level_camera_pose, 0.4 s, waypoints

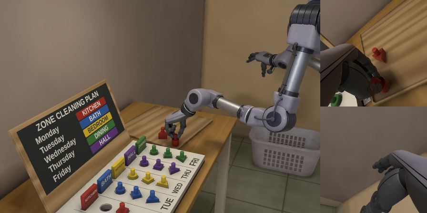R 533 534 1867, -8 74 67, -60 -57 56, 96, tips 15 -12 123, 26 105 124, 5 106 125, -16 106 122, -40 102 103. L 69 690 1353, 0 100 0, 88 0 -47, 9, tips 15 -33 124, 21 -57 125, 5 -57 125, -11 -40 65, -27 -38 59. Base. Camera 745, 0 38 92, 100 0 0
R633633717492574567440443556096t500500500i500500500m500500500r500500500l500500500 L517672588500600500588500453009t500500500i500500500m500500500r500500500l500500500 B500500500

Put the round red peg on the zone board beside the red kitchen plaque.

L517667588500600500588500453000t502482493i499511496m500509495r500500496l500500496
